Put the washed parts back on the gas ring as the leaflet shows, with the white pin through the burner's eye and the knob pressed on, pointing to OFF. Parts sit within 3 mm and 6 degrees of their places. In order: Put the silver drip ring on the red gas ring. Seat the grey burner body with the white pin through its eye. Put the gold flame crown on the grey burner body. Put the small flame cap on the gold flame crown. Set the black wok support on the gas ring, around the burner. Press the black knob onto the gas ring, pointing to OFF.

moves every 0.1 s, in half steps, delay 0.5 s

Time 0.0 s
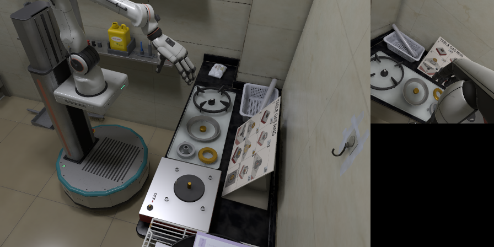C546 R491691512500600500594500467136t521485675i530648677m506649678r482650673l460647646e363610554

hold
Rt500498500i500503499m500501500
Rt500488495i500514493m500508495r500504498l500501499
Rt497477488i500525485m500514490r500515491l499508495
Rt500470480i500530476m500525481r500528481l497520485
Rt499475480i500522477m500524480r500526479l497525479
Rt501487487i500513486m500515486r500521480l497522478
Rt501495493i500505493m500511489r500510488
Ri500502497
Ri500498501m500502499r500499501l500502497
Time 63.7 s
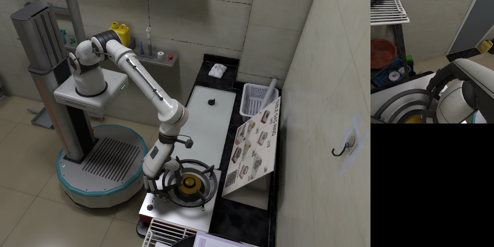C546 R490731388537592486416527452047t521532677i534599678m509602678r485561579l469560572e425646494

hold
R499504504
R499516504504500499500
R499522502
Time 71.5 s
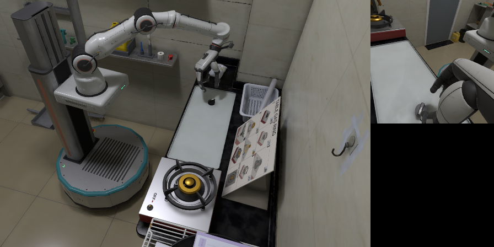C546 R539743554525591466409510459031t521530676i521603678m509562606r486557593l470555585e455659569

hold
hold
hold
R495498495
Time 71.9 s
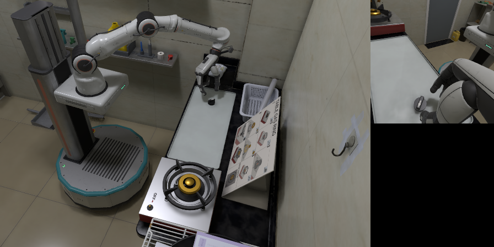C546 R540748555525591467409510459031t521530676i521603678m509562606r486557593l470555585e455660569

hold
hold
hold
R503510489
R508522477
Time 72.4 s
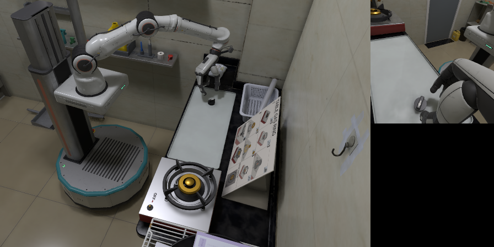C546 R539748555525591467409510459031t521530676i521603678m509562606r486557593l470555585e455660569

R509534473500502500500
R508536477
R505534486
R500526494
R498514499
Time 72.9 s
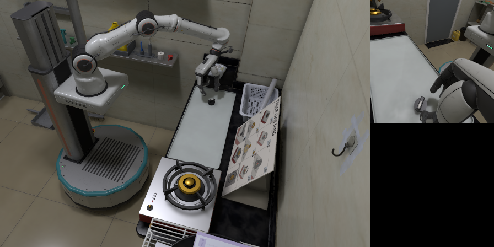C546 R540750553525591467409510459031t521530676i521603678m509562606r486557593l470555585e456661568

hold
hold
hold
Rt500503500i500498500
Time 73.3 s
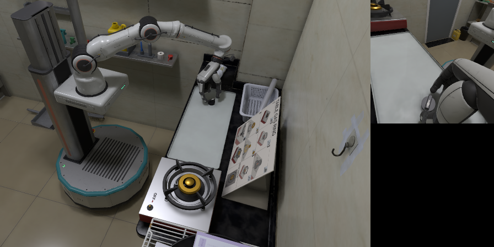C546 R542758549525591467409510460031t521530676i521603678m509562606r486557593l470555585e458666566

Rt500505500i500496500
Ri500496500
Rt500504500i500496500
Rt500504500i500496500
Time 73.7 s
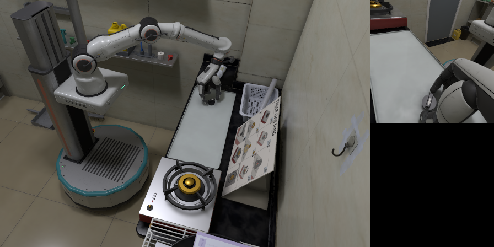C546 R542759549525591467409510460031t521530676i521603678m509562606r486557593l470555585e458667566

Ri500496500
Rt500504500i500496500
Rt500504500i500496500
Rt500499500i500495500
Rt501518495i502481495m500500498r500501498l500500498
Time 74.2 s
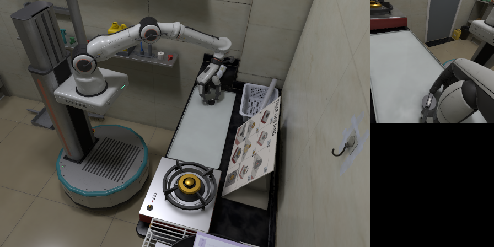C546 R542759549525591467409510460024t521535676i521599678m509562605r486557593l470555585e458666566

Rt504538486i506463486m500499495r500500496l500500496
Rt506554476i509451476r500500496l501500496
Rm500500495r500500496l501501496
Rt506552477i508449475m500500495r500500496l501501496
Rr500501496
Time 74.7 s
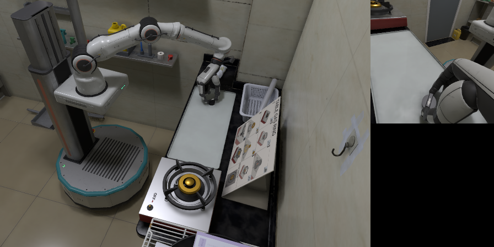C546 R542759549525591467409510460019t521538677i522594678m509562605r486557593l470555584e458666566

Rm500500496r500501496l500501497
Rm500500496r500501496l500501497
R498496499
R498480499m500501496r499501497l500501497
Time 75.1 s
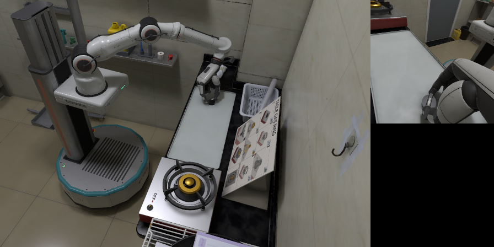C546 R542759549525591467409510460014t521542676i522594678m509561599r486557588l470556579e458666566

R495462495
R488450476500496500500t507550477i510447474m500501497r499502498l500501498
R478448454500494500500m500502498l500501499
R470452433500492500500
